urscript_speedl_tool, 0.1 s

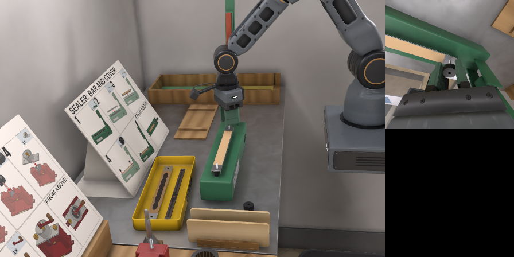R 66 593 1326, 1 100 0, -34 1 94, 24. Base. Camera 1559, -3 42 91, 100 8 0

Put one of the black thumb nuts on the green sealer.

speedl(in_tool([0.009, -0.001, 0.020, 0.00, 0.00, 0.00]), a=5)
rq_move(254)
set_base([0.000, 0.000, 0.00])
